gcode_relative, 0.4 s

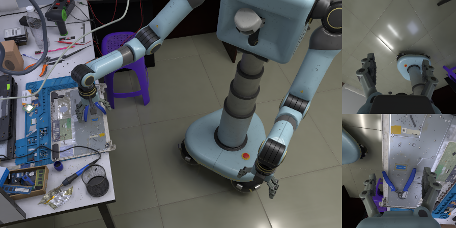R 552 -457 28, 0 0 -100, 81 -59 -1, 104. L 500 241 41, 0 0 -100, 0 -100 0, 104. Camera 1095 236 1117, -52 -31 -80, -52 85 1

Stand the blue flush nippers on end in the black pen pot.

T1 G91 G1 X0.4 Y0.1 Z-12.5
